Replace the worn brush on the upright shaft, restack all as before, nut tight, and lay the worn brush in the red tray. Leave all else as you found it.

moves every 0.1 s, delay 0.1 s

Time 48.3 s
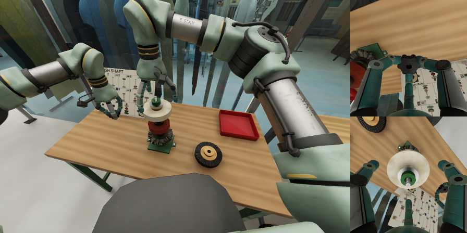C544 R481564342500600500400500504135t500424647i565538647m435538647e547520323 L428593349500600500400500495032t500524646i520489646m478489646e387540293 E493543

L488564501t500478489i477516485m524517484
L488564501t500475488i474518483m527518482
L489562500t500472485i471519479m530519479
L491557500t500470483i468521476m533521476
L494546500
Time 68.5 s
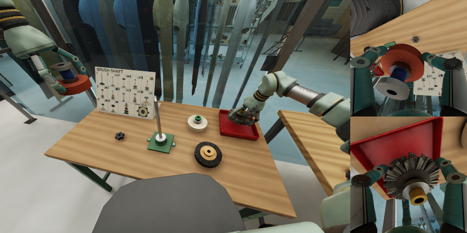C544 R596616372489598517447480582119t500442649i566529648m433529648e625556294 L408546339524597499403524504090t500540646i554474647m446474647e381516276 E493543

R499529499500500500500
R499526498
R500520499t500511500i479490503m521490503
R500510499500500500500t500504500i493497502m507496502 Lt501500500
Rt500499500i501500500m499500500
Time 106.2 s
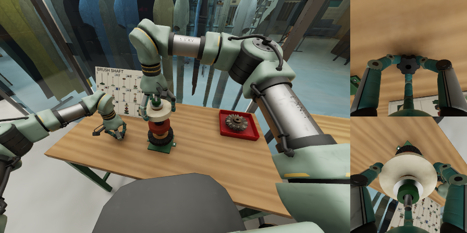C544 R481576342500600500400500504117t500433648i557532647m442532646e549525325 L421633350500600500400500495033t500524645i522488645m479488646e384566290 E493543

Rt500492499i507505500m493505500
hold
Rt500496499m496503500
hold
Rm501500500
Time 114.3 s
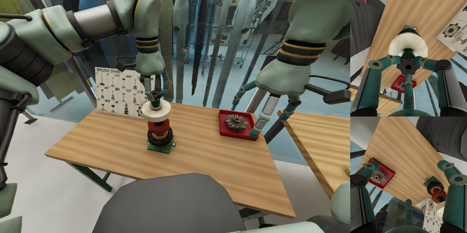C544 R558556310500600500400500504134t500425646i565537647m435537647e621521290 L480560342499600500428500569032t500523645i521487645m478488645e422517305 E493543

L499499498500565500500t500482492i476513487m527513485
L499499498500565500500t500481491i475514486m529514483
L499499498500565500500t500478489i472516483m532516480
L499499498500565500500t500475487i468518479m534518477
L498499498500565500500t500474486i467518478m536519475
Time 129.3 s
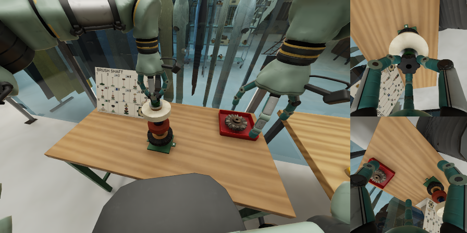C544 R558556310500600500400500504134t500425646i565537647m435537647e621521290 L480560342500600500510500401037t500527646i522487646m477488646e423507300 E493543

L499499498500471500500t500511500i510494500m490494500
L499499499501454500500t500509500i512493500
L499499499501441500500m493496500
L499499499500434500500t500502501i504498501m497498501
L499499498500431500500i500500501
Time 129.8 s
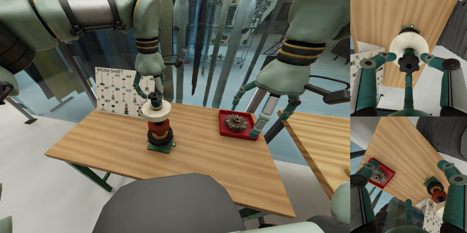C544 R558556310500600500400500504134t500425646i565537647m435537647e621521290 L480560342500600500570500428060t500537646i534480646m468482646e423508301 E493543

L499499498500431500500
L499499498501431500500e500508505
L499499498501431500500
L499499498500430500500
L499499499500430500500
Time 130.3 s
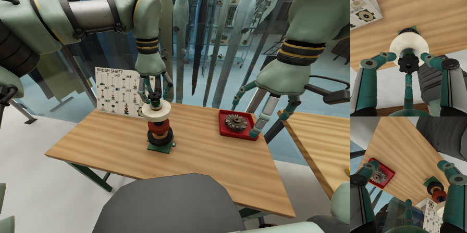C544 R558556310500600500400500504134t500425646i565537647m435537647e621521290 L480560342499600500599501513060t500538647i533481647m467481647e423510302 E493543

L500499499500430500500
L500499499501431500500
L499499498501431500500
L499499498501431500500
L499499498500430500500
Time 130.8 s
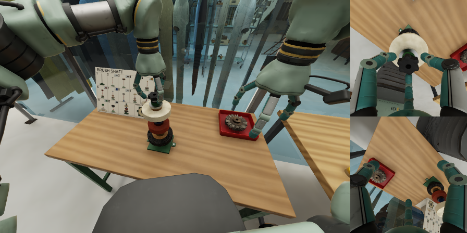C544 R558556310500600500400500504134t500425646i565537647m435537647e621521290 L480560342499600500530500595060t500538647i533481647m467481647e422512303 E493543

L499499499500430500500e501511506
L499499499500430500500
L499499499501431500500
L499499499501431500500
L499498498501431500500
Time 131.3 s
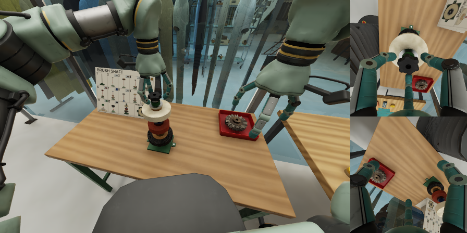C544 R558557310500600500400500504134t500425646i565537647m435537647e621521290 L480561342499600500433499574060t500538647i533481647m467481647e422516305 E493543

L499499498500430500500
L499499498500430500500
L499499499500431500500
L499499499501431500500
L499499499501434500500t500495500i496503500m504502500e502514506
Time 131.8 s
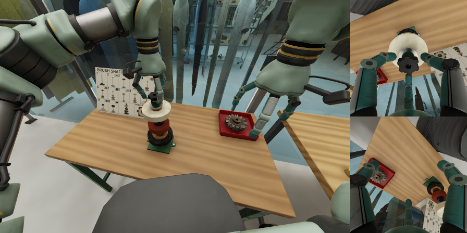C544 R558557310500600500400500504134t500425646i565537647m435537647e621521290 L480561342499600500402499480060t500538647i533481647m467481647e422519306 E493543

L500499499501451500500t500487500i489507500m511506500
L499499498500472499500t500487500i489506500
Lt500487500i488506500m511506500
Lt500499500i494503500m505503500
L499499499500500500500t500498499i498501499m502501499
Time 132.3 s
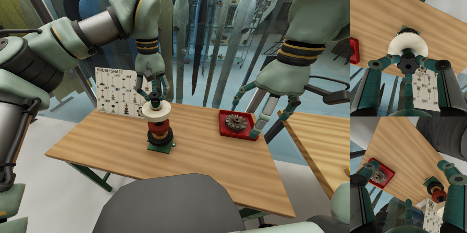C544 R558557310500600500400500504134t500425646i565537647m435537647e621521290 L480561342500600500420500440036t500525648i523486648m477487647e422523307 E493543

Lt500487494i484510492m516509492
Lt500475488i471517482m529517482
L499498499500504500500t500468482i463521472m536521473
L499498499500523500500i464521473
L499498499500544500500
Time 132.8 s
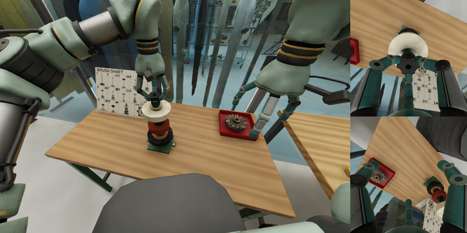C544 R558557310500600500400500504134t500425646i565537647m435537647e621521290 L480561342500600500416499445031t500523646i521488646m479488646e423522307 E493543

L499497499500560500500m535520475
L499497498500566500500
L499497498500568500500
L499497498500568500500
L499497498500568500500t500473486i467519477m533519478
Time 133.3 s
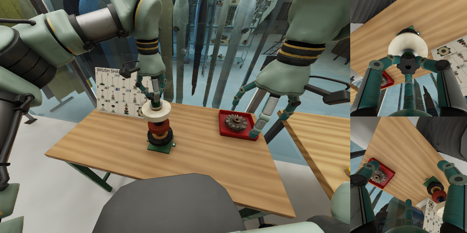C544 R558557310500600500400500504134t500425646i565537647m435537647e621521290 L480561342499600500403499526031t500523646i521488646m479488646e422518306 E493543

L499497498500568500500t500479490i474516484m526516485
L499498498500568500500
L499498498500568500500t500476488i471517481m529517481e502496498
L499498498500567500500t500473485i468519477m533519477
L499498498499567500500t500470483i465521474m536520474
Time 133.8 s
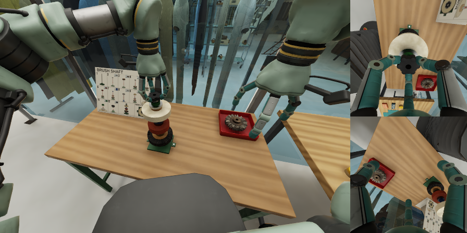C544 R558556310500600500400500504134t500425646i565537647m435537647e621521290 L480561342499600500481500598032t500523646i521488646m478488646e422514304 E493543

L499498498499568500500
L499498498500568500500
L498498498500568500500
L498498498500568500500
L498498499500568500500
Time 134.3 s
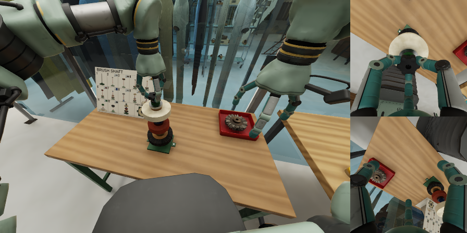C544 R558556310500600500400500504134t500425646i565537647m435537647e621521290 L480561342500600500573500569031t500523646i520488646m479488646e423511302 E493543

L498497499500568500500
L498497499500568500500
L498498499500567500500
L498498499500567500500
L498498499500568500500
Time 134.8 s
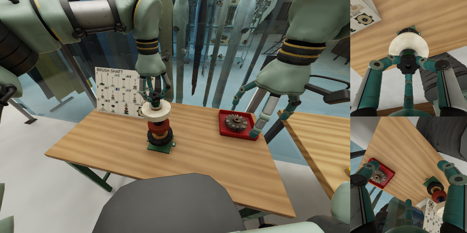C544 R558556310500600500400500504134t500425646i565537647m435537647e620521290 L480561342500600500597500476031t500523646i520488646m479488646e423509301 E493543

L498497499500568500500
L498498499500568500500
L499498499500568500500
L499498499500564500500t500477489i472516483m528516483
L499497499500547500500t500492497i490506496m510506496
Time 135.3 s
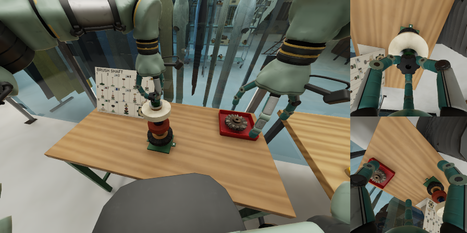C544 R558556310500600500400500504134t500425646i565537647m435537647e621521290 L480561342500600500531500405031t500523646i521488646m479488646e423507300 E493543

L499498499500526500500t500501500i501500500m499500500
L499498499t500502500i502499500m498499500
L499498499500499500500t500503500i503499500m498498500
L499498499500486500500t500503500i503498500m498498500
L499499499500471500500t500512500i511494500m491494500e500506504
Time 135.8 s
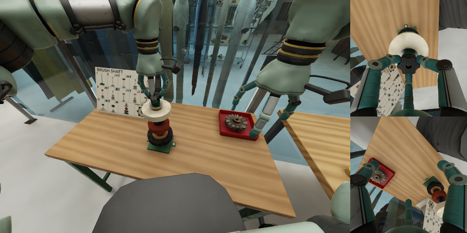C544 R558556310500600500400500504134t500425646i565537647m435537647e621521290 L480561342499600500513500401039t500528647i524486647m476486647e424507300 E493543

L499499498501454500500t500513499i509494500
L499499498501441500500m493496500
L499499498501434500500t500503500i503498500
L499499499500431500500t500499501i501500500
L499499499500431500500
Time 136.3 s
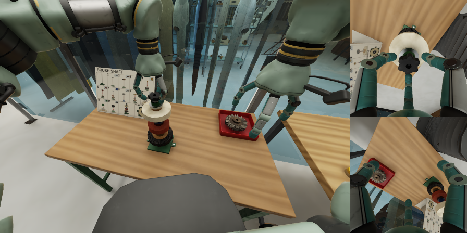C544 R558557310500600500400500504134t500425646i565537647m435537647e621521290 L480561342499600500576501435061t500540646i533481647m467481647e423508301 E493543

L499499499500431499500t500499500
L499499498501431500500
L499499498501430500500
L499499498501430500500
L499499498500430500500e501509505
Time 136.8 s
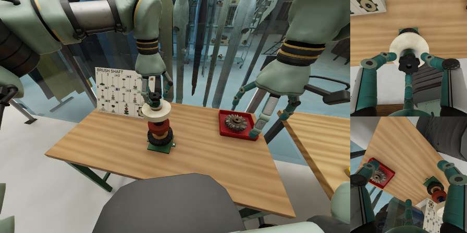C544 R558557310500600500400500504134t500425646i565537647m435537647e621521290 L480561342499600500595501532060t500538647i533481647m467481647e423510302 E493543

L499499499500431500500
L499499499500431500500
L500499499501431500500
L499499498501430500500
L499499498501430500500
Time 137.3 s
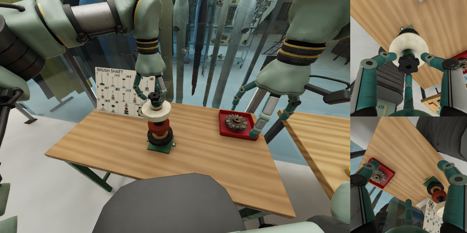C544 R558556310500600500400500504134t500425646i565537647m435537647e621521290 L480561342500600500521500598060t500538647i533481647m467481647e423512303 E493543

L499499499500430500500
L499499499500431500500
L499499499500431500500e501512506
L499499498501431500500
L499499498501430500500
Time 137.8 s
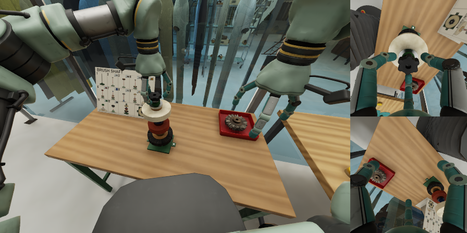C544 R558556310500600500400500504134t500425646i565537647m435537647e621521290 L480561342499600500420500560060t500538647i533481647m467481647e422517305 E493543

L499499499501430500500
L499499499500431500500
L500499499500431499500
L500499499500434499500t500496500i496502500m504502500
L499499498500451500500t500488500i489506500m510506500
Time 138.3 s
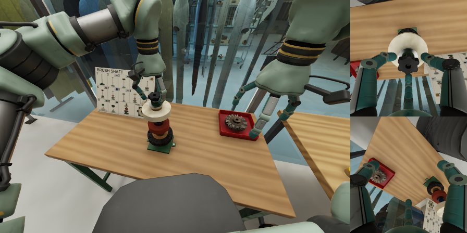C544 R558556310500600500400500504134t500425646i565537647m435537647e621521290 L480561342500600500407500462059t500538647i533481647m468481647e422521307 E493543

L499498498500472500500t500488500m510506500
Lt500488500i489506500m511506500
Lt500497500i498501499m502502499
Lt500492497i488507495m511506495
Lt500482492i477513487m522513488
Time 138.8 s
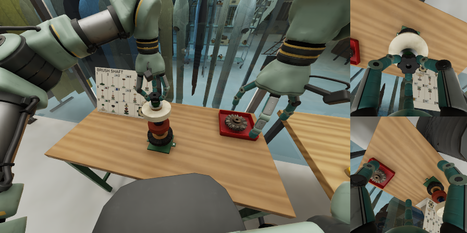C544 R558556310500600500400500504134t500425646i565537647m435537647e621521290 L480561342500600500419500441037t500526647i523487647m477487647e422521307 E493543

Lt500473486i467519478m532518479
L499499499500503500500
L499498499500521500500
L499498499500542500500
L499498499500558500500i469519479
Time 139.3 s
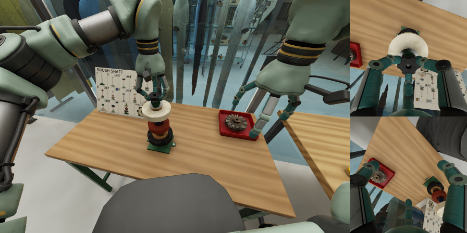C544 R558556310500600500400500504134t500425646i565537647m435537647e621521290 L480561342500600500413499451032t500524646i521487646m479488645e422521307 E493543

L499498499500564500500
L499498499500565500500t500474486i467520477m531518479e501494497
L499498499500565500500
L499498499500565500500t500473484i466520475m533518477
L499498499500565500500
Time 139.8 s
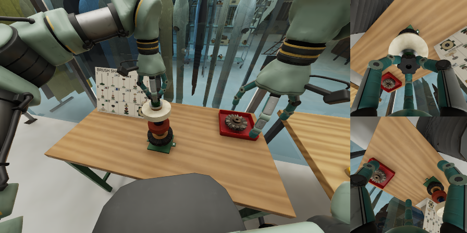C544 R558556310500600500400500504134t500425646i565537647m435537647e621521290 L480561342499600500414499550032t500523646i521487646m480488645e422517305 E493543

L499498499500565500500i466521475
L499498499500565500500t500473485m533519477
L499498499500565500500
L499498498500565500500
L499498498500565500500
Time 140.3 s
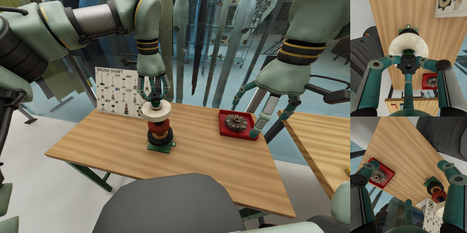C544 R558556310500600500400500504134t500425646i565537647m435537647e621521290 L480561342499600500483500599031t500523645i521487646m480488645e423514304 E493543

L499498498500565500500
L499498498500565500500
L499498498500565500500
L499498498500565500500
L499498498500565500500
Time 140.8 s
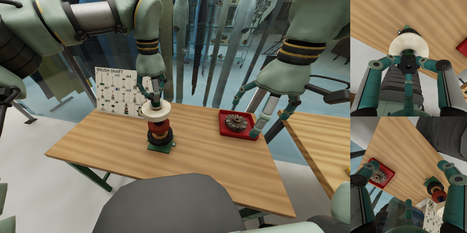C544 R558556310500600500400500504134t500425646i565537647m435537647e621521290 L480561342499600500571501570031t500523645i521487646m479488645e423511302 E493543

L499498499500565500500
L499498499500565500500e501500500
L499498499500564500500
L499498499500564500500
L498498499499565500500
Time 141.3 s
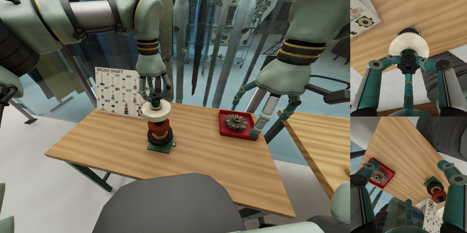C544 R558556310500600500400500504134t500425646i565537647m435537647e621521290 L480561342499600500598501481031t500523645i521487646m479488645e423509301 E493543

L498498498499562500500t500479490i473517483m527514484
L498498498500545500500t500493497i490506496m510505496
L498498498500525500500t500501500i501500500m500499500
Lt500502500i502499500m499499500
L498499498500500500500t500502500i503499500m499498500
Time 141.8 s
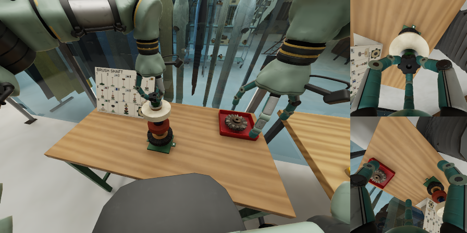C544 R558556310500600500400500504134t500425646i565537647m435537647e620521290 L480561342499600500564501423035t500525646i522486646m477489646e423508300 E493543

L498499498500491499500t500503500i504499500m498497500
L499499498500484499500t500511500i511495500m491492500
L499499499500479500500t500513500i509495500m490493500
L500499499500478500500t500509500m493495500
L500499499500477500500t500503500
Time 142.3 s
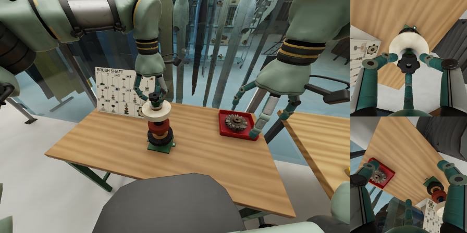C544 R558556310500600500400500504134t500425646i565537647m435537647e621521290 L480561342500600500576500435057t500537646i531482646m469482646e423508301 E493543

L499499498500475500500i501500500
L498499498500462500500
L498499498500447500500
L499499499501436500500
L500499499501432500500e500508505
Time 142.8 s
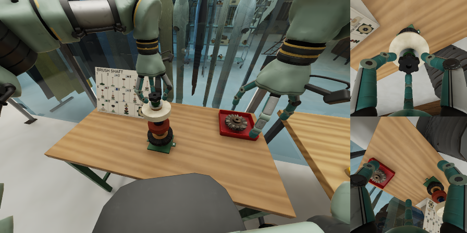C544 R558556310500600500400500504134t500425646i565537647m435537647e621521290 L480561342499600500600501495060t500539646i533481646m467481646e423509301 E493543

L500499499501431500500
L499499498500430500500
L499499499500430500500
L499499498500434500500t500497500i497502500m503502500
L499499498501452500500t500489500i490506500m510506500
